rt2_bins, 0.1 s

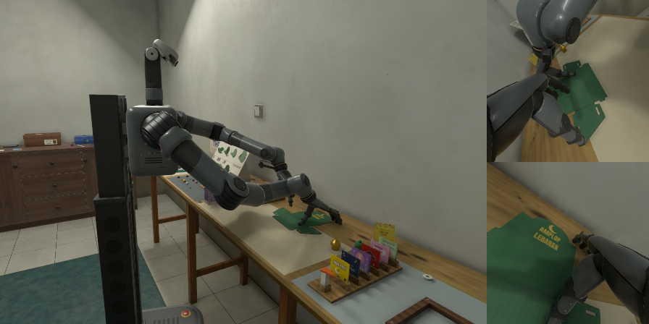R 702 -132 -2, 0 -2 -100, 100 1 0, 96, tips 18 -37 106, 32 130 106, 6 130 108, -20 131 104. L 610 19 65, 0 1 -100, -33 95 1, 60, tips 17 5 124, 28 -98 125, 6 -44 75, -13 -40 67. Base. Camera 110 -1161 518, 24 95 -21, 97 -24 2

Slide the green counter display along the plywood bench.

0 122 129 134 128 127 128 0 128 128 128 128 128 128 128 128 128 128 128 128 130 123 117 128 128 127 96 128 128 128 128 128 128 128 128 128 128 128 128 128 128 128
